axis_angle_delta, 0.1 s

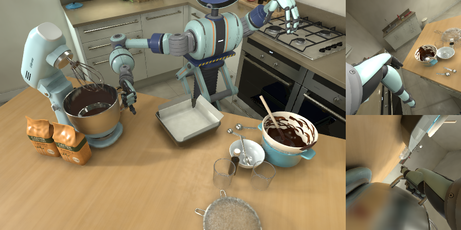R 317 -663 140, 52 -85 -1, 85 52 -7, 0, tips 57 99 77, 23 47 57, 5 45 54, -12 45 56. L 469 -7 395, 0 0 -100, -100 -9 0, 96, tips 15 12 123, 21 -106 124, 4 -106 125, -13 -107 122. Camera 1122 -806 780, -67 33 -66, 47 88 -3

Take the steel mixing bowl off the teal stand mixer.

right position: 0.2 0.5 1.5; rotation: -0.23 0.86 0.46 4.3; gripper: 0.0; thumb: 0.6 -0.4 0.2; index: 0.0 0.2 -0.2; middle: 0.0 0.3 -0.2; ring: -0.1 0.1 -0.3
left position: -0.1 0.2 0.0; rotation: -0.87 -0.47 -0.10 0.1
